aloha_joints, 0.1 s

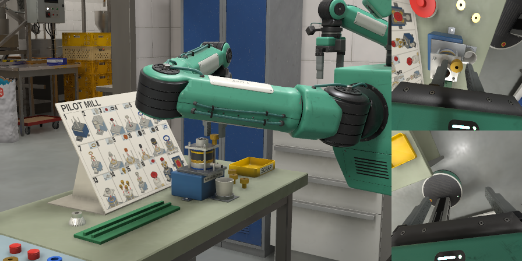R joints 123 60 -85 118 122 -110 65, 417 -284 304, 0 0 -100, 0 -100 0, 110. L joints 104 55 -86 123 106 -98 -13, 460 233 172, 0 -1 -100, -99 -15 0, 36. Torso joints 578. Camera -549 1366 440, 68 -71 -17, -72 -69 0
[1.822, 0.966, -1.501, 2.138, 1.843, -1.718, -0.218, 0.32, 2.145, 1.050, -1.491, 2.066, 2.122, -1.922, 1.127, 1.00, 0.578]

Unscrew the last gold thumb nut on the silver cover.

[1.786, 0.960, -1.458, 2.136, 1.833, -1.744, -0.717, 0.32, 2.145, 1.051, -1.491, 2.066, 2.122, -1.922, 1.127, 1.00, 0.577]
